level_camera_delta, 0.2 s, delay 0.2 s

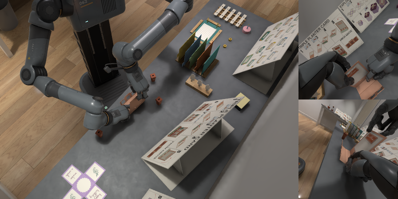R -130 1198 546, 13 98 15, 86 -19 48, 0, tips 35 77 95, 29 110 121, 6 40 64, -13 38 60. L -58 1053 593, -5 100 6, -65 -8 76, 20, tips 17 -28 124, 25 -65 125, 6 -65 125, -13 -40 67. Camera 1195, 0 88 47, 100 0 0

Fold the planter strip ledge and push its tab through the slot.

R497508498498500503500t500500500i498486504m500500500r500500500 L502501496500500500487t500492500i500507500m500507500r500500499
